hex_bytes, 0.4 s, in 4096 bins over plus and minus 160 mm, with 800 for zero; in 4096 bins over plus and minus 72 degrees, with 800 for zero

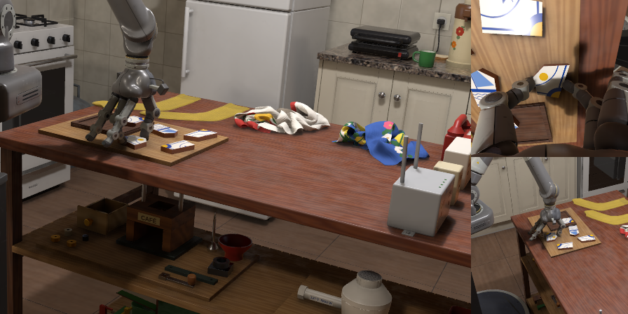R -220 522 1815, -1 100 0, -62 0 -78, 53, tips 0 -40 176, 30 118 163, 0 36 178, -30 118 163. Camera 560, 2 30 96, 100 -8 0

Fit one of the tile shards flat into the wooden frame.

7BC7E66CE800801766C318008447F580078885E8007BC7F580078885E
